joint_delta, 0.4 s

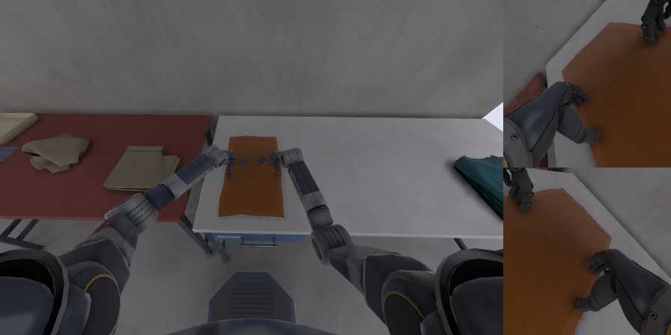R joints 2 33 -18 62 5 -56 8, 630 -117 817, 1 0 -100, 99 12 1, 69, tips 15 4 124, 21 89 125, 4 89 125, -12 89 122, -28 91 109. L joints 22 51 -74 59 28 -49 34, 634 101 817, 0 0 -100, -99 15 0, 69, tips 15 -4 124, 21 -89 126, 4 -89 125, -13 -89 122, -28 -91 109. Torso joints 628. Base. Head 0 52. Camera 108 0 1483, 62 0 -78, 0 -100 0

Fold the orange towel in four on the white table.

R500501500496501502499485t500508500i500492500m500492500r500491500l501492501 L498500500496501501499486t500492500i500507500m500508500r500509500l500508501 E499500
